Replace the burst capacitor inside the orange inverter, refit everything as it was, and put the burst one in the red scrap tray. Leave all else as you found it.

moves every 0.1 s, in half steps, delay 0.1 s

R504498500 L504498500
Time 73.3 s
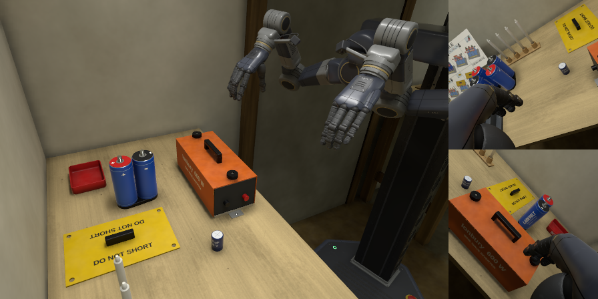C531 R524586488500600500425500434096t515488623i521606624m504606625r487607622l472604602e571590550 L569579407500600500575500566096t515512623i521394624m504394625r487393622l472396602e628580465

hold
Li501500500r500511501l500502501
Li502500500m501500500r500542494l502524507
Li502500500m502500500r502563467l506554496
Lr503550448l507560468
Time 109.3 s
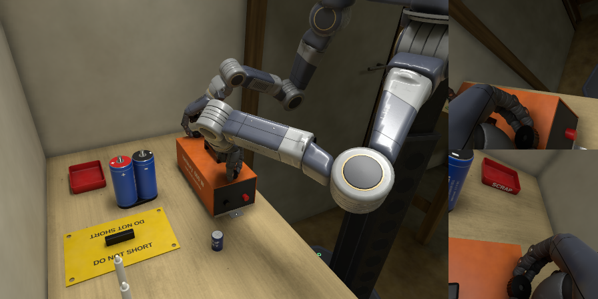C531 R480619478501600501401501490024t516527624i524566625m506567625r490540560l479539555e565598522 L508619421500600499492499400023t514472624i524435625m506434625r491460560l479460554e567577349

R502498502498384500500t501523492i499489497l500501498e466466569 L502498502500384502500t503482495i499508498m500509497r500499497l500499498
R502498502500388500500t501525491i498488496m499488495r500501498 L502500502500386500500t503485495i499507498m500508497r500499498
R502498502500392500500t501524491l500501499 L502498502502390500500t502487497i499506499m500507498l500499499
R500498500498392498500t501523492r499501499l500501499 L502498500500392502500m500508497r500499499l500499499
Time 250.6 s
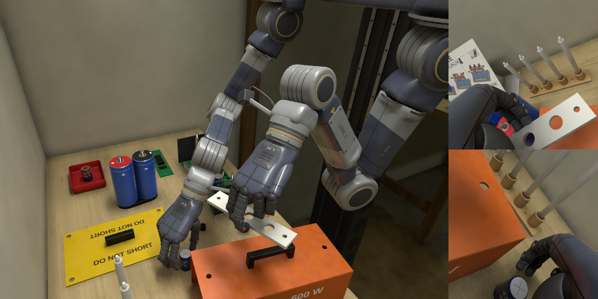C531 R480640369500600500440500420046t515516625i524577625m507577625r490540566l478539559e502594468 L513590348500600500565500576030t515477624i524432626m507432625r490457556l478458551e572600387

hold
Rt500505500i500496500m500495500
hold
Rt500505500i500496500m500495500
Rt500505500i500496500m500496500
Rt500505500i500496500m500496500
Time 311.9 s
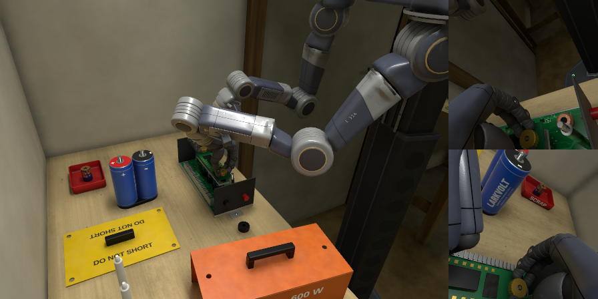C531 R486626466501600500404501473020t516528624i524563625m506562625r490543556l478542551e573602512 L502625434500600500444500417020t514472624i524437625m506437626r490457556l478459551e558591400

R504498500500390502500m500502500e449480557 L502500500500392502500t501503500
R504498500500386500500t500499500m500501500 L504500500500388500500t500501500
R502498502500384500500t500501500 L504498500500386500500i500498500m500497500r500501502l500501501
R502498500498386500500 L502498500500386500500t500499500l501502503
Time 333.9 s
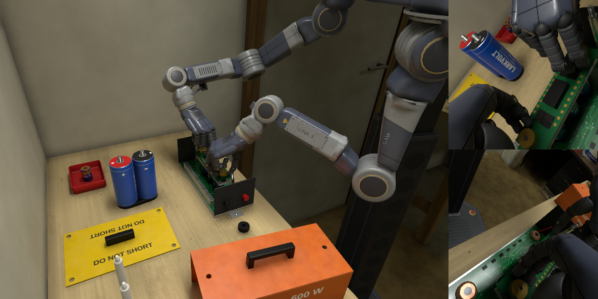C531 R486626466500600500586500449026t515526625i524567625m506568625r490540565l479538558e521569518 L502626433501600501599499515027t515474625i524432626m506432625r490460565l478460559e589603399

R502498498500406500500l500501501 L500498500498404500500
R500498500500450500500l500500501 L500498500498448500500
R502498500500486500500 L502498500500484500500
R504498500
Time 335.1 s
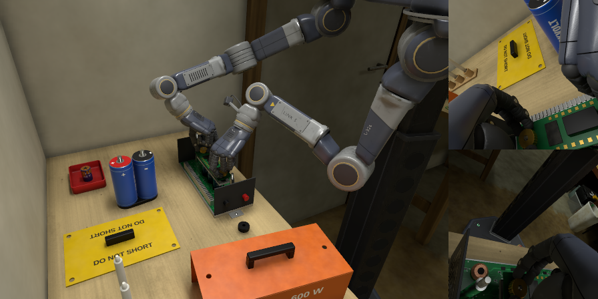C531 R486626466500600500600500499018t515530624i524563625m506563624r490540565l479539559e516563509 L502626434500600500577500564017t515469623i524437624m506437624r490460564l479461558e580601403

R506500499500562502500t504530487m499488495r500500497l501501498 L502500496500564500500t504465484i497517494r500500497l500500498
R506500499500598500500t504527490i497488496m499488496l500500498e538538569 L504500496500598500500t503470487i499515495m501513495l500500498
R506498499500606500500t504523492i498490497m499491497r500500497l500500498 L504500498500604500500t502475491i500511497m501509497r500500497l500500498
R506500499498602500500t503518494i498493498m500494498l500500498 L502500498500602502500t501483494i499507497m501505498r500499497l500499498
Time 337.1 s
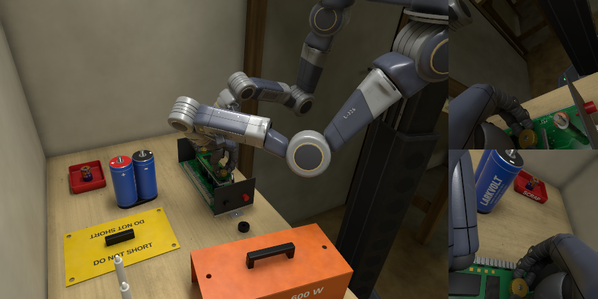C531 R486626465500600500400500497017t515531624i524563625m506563624r490543556l478542551e570602513 L502626433501600500425500434017t515470624i524438625m506437624r490457556l478458551e549584393

R502498500500496500500t500503499i500499499m500499499 L504500502500494502500t500497500i500501500m500501500
R502498500500484500500t500500499i500501500m500501500e501500508 L502500502500482500500t500501500i500499500m500499500
R502500500500448500500t500498500i500502500m500502500 L502500500500448500500t500502500i500498500m500498500
R502500500502414500500t500498500i500503500m500503500e499494530 L502500500500414500500i500497500m500497500
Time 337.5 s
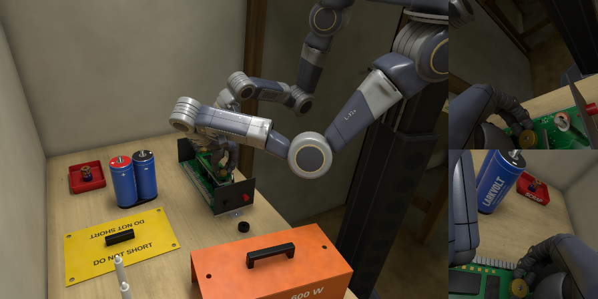C531 R486626465500600500401500486020t515529624i524564625m506564624r490543556l478542551e572602514 L502626433501600500433500426021t515472624i524437625m506437624r490457556l478458551e553588392

R504498502500398502500 L504500500500396500500m500499500
R504500502500388500500i500501500m500501500 L502500500498388502500i500499500
R502500502500384500500t500499500r500498502l500499502 L502500500498386500500
R500498502500384500500i500501500m500500501r500498504l501498503 L502498500500386500500t500501500m500499500r500501502l500501501
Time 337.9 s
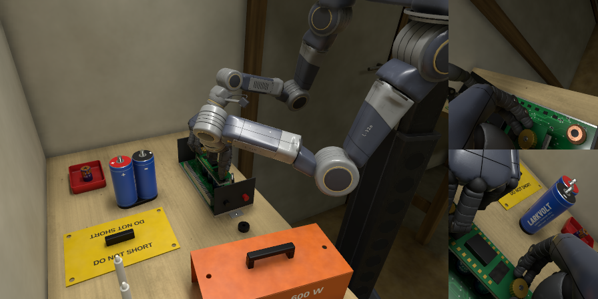C531 R486626466500600501440501420024t515527624i524566625m506566624r490543556l478542551e561595527 L502626433500600499506499400023t515473624i524434625m506435624r490457556l478458551e573599393

R500498500500386498500m500501501r500498507l501498505 L502498500500386500500l500501502
R502498498500388498500 L502500500500388502500i500499500r500502503l501501504
R502496498498394500500r500500503e397434491 L502500498500394502500m500499501r501503504l501501503
R502496498498400500500r500500502l500500502 L502498500500402500500i500498500r500501506l501502503
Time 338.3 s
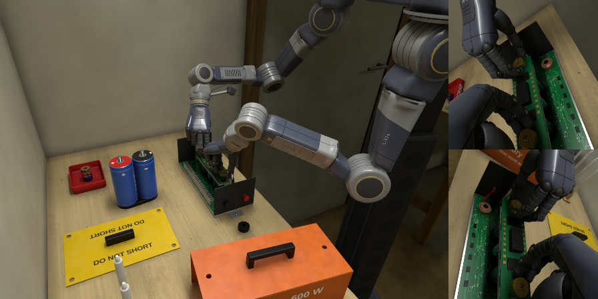C531 R486626466500600501521501402025t515527624i524567625m506567625r490541563l479539556e538581531 L502626433501600500579500439025t514474624i524434625m506434624r490459559l478460554e591603396

R502498498500404500500r500500502 L502498502498404500500r500500505l501502503
R502498498500404500500r500500502l500500502 L502500502498404500500m501499500l501501503
R502498500500404500500r500500502 L502500502500404500500r500500502l500500502
R502498500500398500500l501500501e441444427 L500498500500396500500
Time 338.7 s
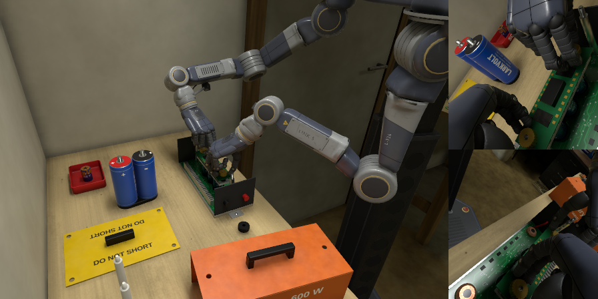C531 R486626466500600500582500442025t515527624i524567625m506567625r490541565l478539558e522570520 L502626433501600500600499508026t514474624i524432625m506433625r490460565l479461558e590603397

R502498498500394500500l501500501 L500498498498394500500r500500501l500500501
R500498498500430500500 L502498500498428500500l500500501
R502498500500474500500
L504498500500496500500
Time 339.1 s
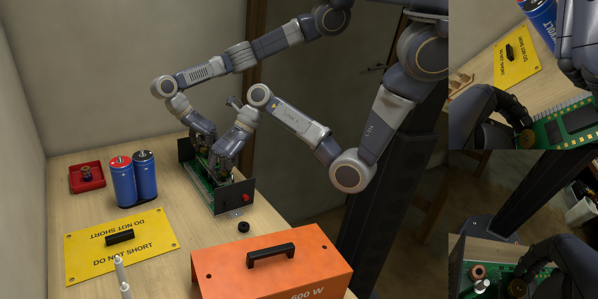C531 R486626465500600499600500498025t515527624i524567625m506567625r490541566l479539559e516563510 L502626433500600500578500562027t514474624i524432625m507432625r490460566l478461559e580601402

hold
Rt500503500i500498500m501497500 L502500500t501497500i500502500m500503500
Rt500505499m500498499 Lt501496500i500503500m500504500
Rt502523493i499490497m500490496r500500498l500500498 Li500503500
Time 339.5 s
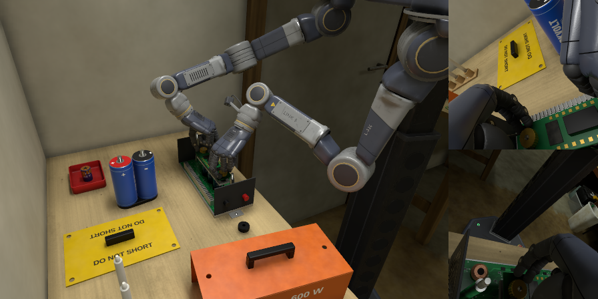C531 R486626466500600500600500500023t515527624i524566625m506566625r490541566l479539559e516563509 L502626433500600500577500564024t515472624i524433625m507434625r490460566l478461559e580601402

Rt505540481i497481493m499482491r500500497 Lt501494499m499503499
Rt506544476i497480492m499480490l501500497 Lt502476491i499509497m499510495r500500498l501499499
R506498499t505538480i497483493m499483492r500500497 Lt505462482i498517494m499517492r500500497l501499497
R506498499502506500500t505537482i498483494r500500497l501501498 L502498498500504500500
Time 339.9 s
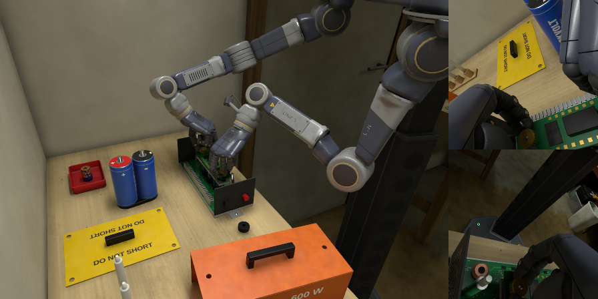C531 R485626466500600499600500500016t515532623i523563624m506563624r490541564l479539557e516563509 L502626434500600500577500564018t515470624i524436625m506437624r490460565l478461559e580601402

R506500499502544502500t504533485i498485495m500485494l500500498 L502498498500544500500t504466485m499516493r500500497l501500498
R506500499500588502500t503528488i499488496m500488495r500500497l500500498e532534563 L500498498500590500500t503470487i497514495m499514494r500500497l501500498
R506500499498606500500t502521492i498492498m500491497l500500498 L502498498500606502500t502474490i497511497m500511496l500500498
R506500499498604500500t501515495i499495498m500494498r500501497l500501498 L502498498500602502500t500481493i498507498m501508497r500500497l500500498
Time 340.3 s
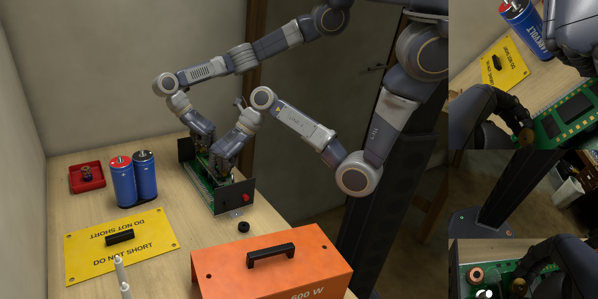C531 R486626466499600501591501458016t515532624i524562624m505563624r490541560l479540554e522569520 L502626434501600500597499525016t516468624i524437624m505438624r490460561l479460555e590603397

R506500497498600500500t501510497i499497499m501496499r500501497l500501498e568554562 L502498498500598502500t499487496i498505499m501506499l500500498
R504500498498600500500t501508498i500498500m501497500l500501498 L500500498502598502500t499491498i499503499m500504499r500499497l500499498
R504500498500600500500t501510497m500497499r500501498 L500500500502600500500t499494498i499502499m500503499l500499498
R504500498500604500500t502516495i499495498m500493497l500501499 L502500500500604500500t499495499i500501500m500502499e446494483
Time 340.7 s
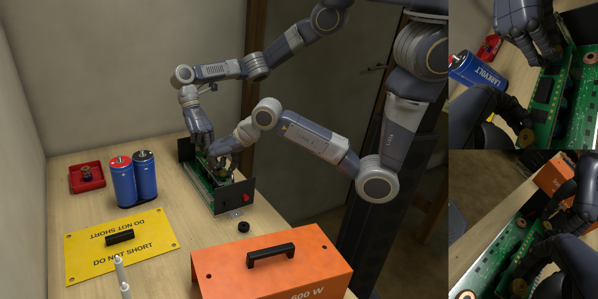C531 R486626466499600501537501407018t515530624i524563625m506564625r490541557l478541551e538581532 L502626433501600500588499452018t515470624i523436625m506437625r490459558l479460552e590603396

R504502498498610500500t502517495i499494498r499501499 L502500500500610500500r500498499l500499500
R504500498498616500500t502519494i499493498m500491497 L502500500502614500500t500490497i500503499m500504498
R502500498498618500500t503523492i498491497m499489496r500501500 L502500500502616500500t501485495i499506498m500506498
R502500498498616502500t504524491i498490497 L502500500502616500500l500500499
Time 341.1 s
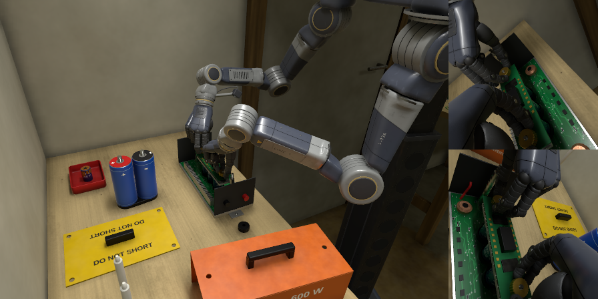C531 R486626466500600501466501406017t514531624i524563624m506564624r490542556l478542551e555592531 L502626433500600499534499406019t515470624i524436625m506437625r490458557l478459552e578600392

R502498498500614502500t503523492 L502498502502612500500t501482494i499507498m500507497
R500498498500610502500e543524438 L502498502500608500500t501481494i499508498m500509497r499499499
R500500500500604502500t503522492i499491497 L502500502500604500500
R502498502498576502500t503520493i499492498m500491497 L504498502500574500500l500499500
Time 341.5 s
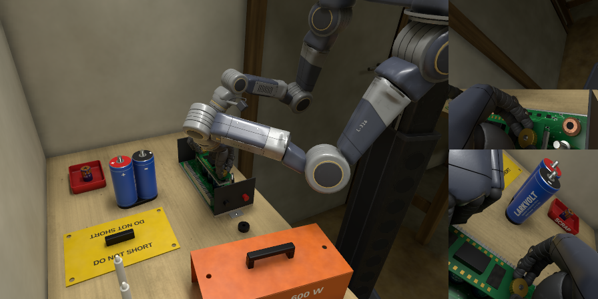C531 R486626465500600501404500472016t515531624i523562624m505563624r490543556l478542551e571601515 L502626433500600500443500418017t515469624i524437625m506437625r490457556l478459551e552587390

R502498502500536502500t502518494i499494498m501493497 L504498502500532500500t501482494m500508497
Rt502516496i499495499m501494498 L504498502500508500500t501484495i499506498m500506497
R502498500500502502500t501513496i499495499 Lt500487496i499504498m500505498
Rt501512497i499496499m500495498 Lt500488497i499503499m500504499
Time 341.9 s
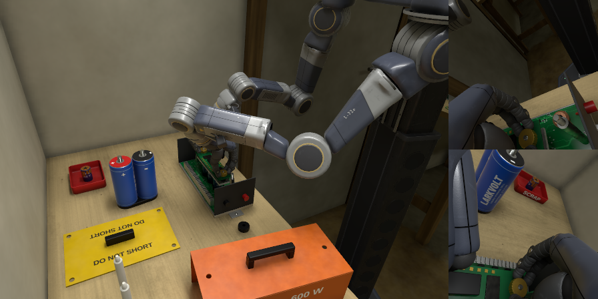C531 R486626465500600500400500497017t515531624i524563625m506563624r490543556l478542551e570601514 L502626433500600500425500434017t515469624i524437625m506437625r490457556l478458551e549584391

Rt500509497i499497499m500496498 Lt500489497
R500500500500498500500t500504499i500499499m500498499 L502498502500496500500t500495499i500501500m500502499
R502500500500494500500t501500500i501500500m500499500 L502500502500492500500t500499500i501500500m500500499
R502500500500466500500t500499500i500502500m500502500 L504500500500466500500t500501500i500499500m500498500
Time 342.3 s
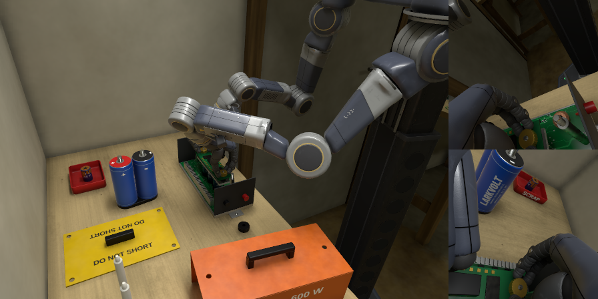C531 R486626465499600500400499496018t515530624i524563625m506563624r490543556l478542551e570602514 L502626433500600500426500433019t515470624i523437625m506437625r490457556l478458551e549584391

R502500500500428498500t500498500i500503500m500503500e502496526 L504500500500430500500t500502500i500497500m500497500
R502498500500404500500t499498500i500503500m500503500 L502500500500404500500
R502498502500392500500 L502500500498392502500i500499500
R502500502500386500500t500499500 L502498500498386502500i500501500
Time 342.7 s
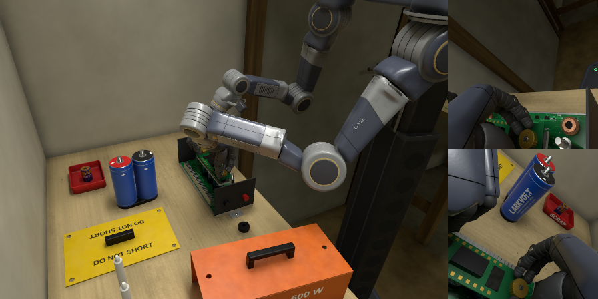C531 R486626465500600500418500443024t516527624i524566625m506566625r490543556l478542551e567599523 L502626433501600500473500404024t514473624i524434625m506434625r490457556l478458551e565595389

R502500502500386500500t500499500r500498503l500499503 L502498500500384500500t501501500i500500501m500499500r500501502l500501501
R502498502500386500500r500497503 L502500500500386500500i500499500r500502506l501502504
R502498500500386498500i499500500r500498503l501499504 L502500500500388500500i500498500r500501504l501503504
R500498498500390498500t499499500r500500502l501499502 L502498500500392500500r501503504l501501504
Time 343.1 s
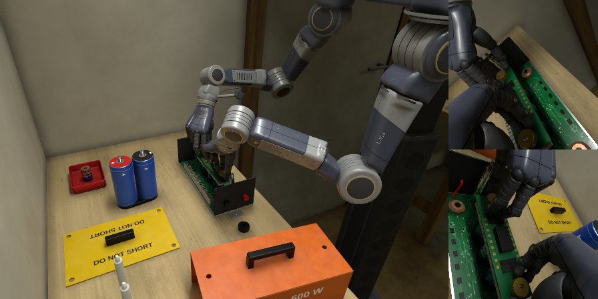C531 R486627466499600501490501400025t516527624i524567625m506567625r490541559l478541553e546586533 L502627433501600499557499418025t515474624i524434625m506433625r490458560l478460554e586602394

R500498498500398500500e401434477 L502498500500398502500r500502504l500500503
R502498498500402500500r500501501 L502498500498404502500r500501505l500500503
R504498498500404500500r500500502l500500502 L502500502498404500500
R502498498500404500500i500501500r500499503l500499502 L502500502500404500500l501500502
